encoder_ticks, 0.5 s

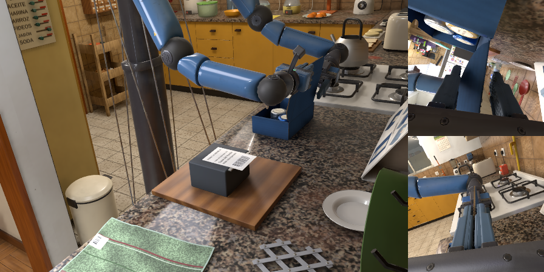R joints 4 21 63 90 -90 93, 568 -26 225, 7 100 -1, 98 -7 -17, 6. L joints 10 29 44 64 -98 -102, 548 92 113, -11 -92 -37, 98 -5 -17, 44. Torso joints 841. Base. Camera 921 -1085 542, -52 74 -43, 83 55 -8
2093,2282,2767,3067,1025,3111,6,2156,2373,2552,2781,935,892,44,841,0,0,2048

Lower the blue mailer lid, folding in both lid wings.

2092,2279,2772,3067,1029,3112,0,2156,2374,2548,2782,935,891,0,841,0,0,2048
